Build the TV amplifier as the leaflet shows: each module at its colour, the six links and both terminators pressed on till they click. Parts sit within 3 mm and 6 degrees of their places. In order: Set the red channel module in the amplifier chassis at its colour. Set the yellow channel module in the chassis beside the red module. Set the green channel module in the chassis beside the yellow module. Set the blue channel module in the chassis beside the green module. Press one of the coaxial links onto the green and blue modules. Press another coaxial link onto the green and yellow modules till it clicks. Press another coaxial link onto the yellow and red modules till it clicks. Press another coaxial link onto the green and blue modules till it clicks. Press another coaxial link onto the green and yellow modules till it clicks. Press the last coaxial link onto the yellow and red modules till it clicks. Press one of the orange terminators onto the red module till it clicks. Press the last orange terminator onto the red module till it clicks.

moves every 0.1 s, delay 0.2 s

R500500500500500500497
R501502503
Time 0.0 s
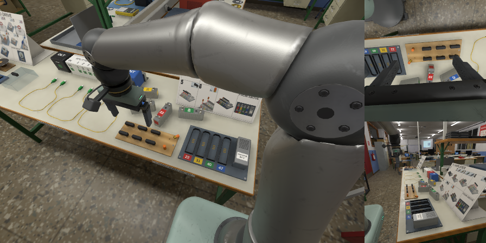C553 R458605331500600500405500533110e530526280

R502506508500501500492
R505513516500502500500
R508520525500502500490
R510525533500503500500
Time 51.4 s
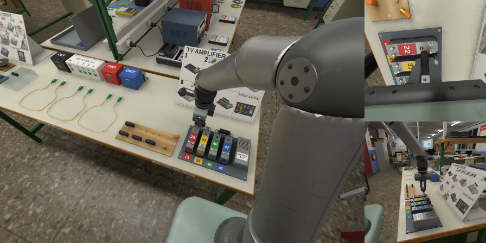C553 R520644354500600500533500594013e537527287

R515503498
R506503499
hold
hold
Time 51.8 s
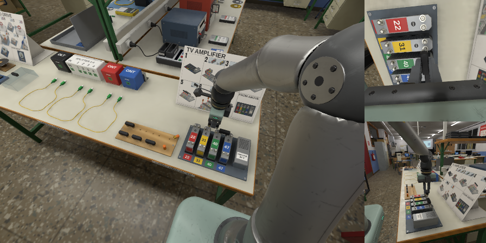C553 R532643353500600499533501594013e541526284

hold
R500500501501500500500
R500502501
R501506500
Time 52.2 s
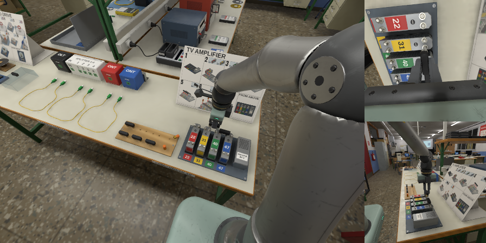C553 R532644353500600500533500594013e541526284

R501510500
R500513500
R500513500
R500510500
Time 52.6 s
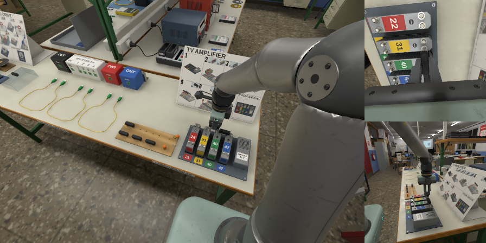C553 R533647353500600500533500594013e541527286

R500509500
R500509500
R500508500
R500509500501501500500
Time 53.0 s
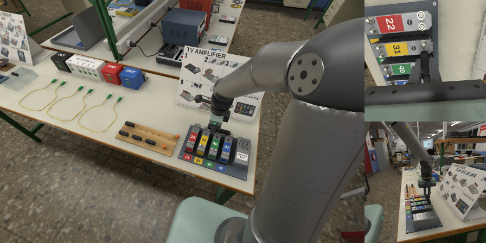C553 R533652353500600500533500594013e541528289

R500511500
hold
R500511500500500500500
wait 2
R500507500
R500503500
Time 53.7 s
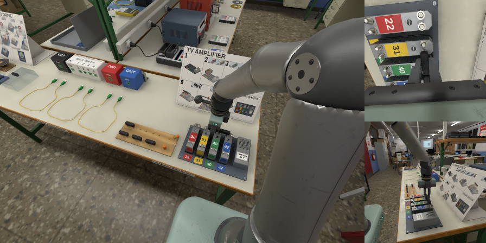C553 R533652353500600501533499594013e541529290

R500501500
R500500500500500500510
R500500500500500500508
hold
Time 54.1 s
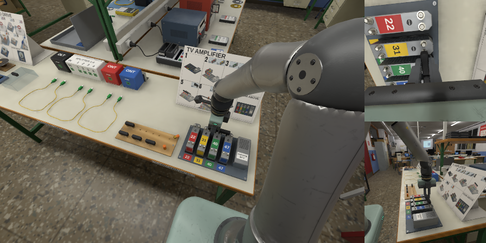C553 R533652353500600501533500594013e541528289

hold
hold
hold
R500493501
R498486501
